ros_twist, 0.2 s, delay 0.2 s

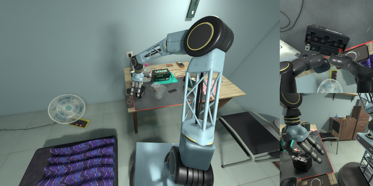R 668 243 861, -3 0 -100, -98 20 3, 11, tips 0 -18 158, 30 124 157, 0 16 160, -30 123 158. Base. Head 2 48. Camera 19 206 1498, 67 2 -74, 3 -100 0

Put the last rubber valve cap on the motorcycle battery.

twist: {linear: {x: 0.001, y: 0.002, z: -0.024}, angular: {x: 0.00, y: 0.00, z: 0.00}}
gripper: {position: 0.011}
thumb: {thumb_x: 0.000, thumb_y: 0.000, thumb_z: 0.000}
index: {index_x: 0.000, index_y: 0.000, index_z: 0.000}
middle: {middle_x: 0.000, middle_y: 0.000, middle_z: 0.000}
ring: {ring_x: 0.000, ring_y: 0.000, ring_z: 0.000}
cmd_vel: {linear: {x: 0.000, y: 0.000}, angular: {z: 0.00}}
head: {pan: 0.00, tilt: 0.00}
